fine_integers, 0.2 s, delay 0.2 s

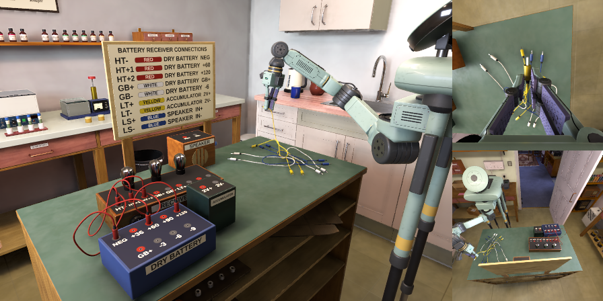R 770 15 207, 8 13 -99, -15 -98 -14, 10. Base. Camera -72 1071 482, 68 -64 -35, -68 -73 1
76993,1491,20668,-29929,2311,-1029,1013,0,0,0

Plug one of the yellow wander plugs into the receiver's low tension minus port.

73329,2399,25616,-25551,9085,-991,0,-1,-3,0
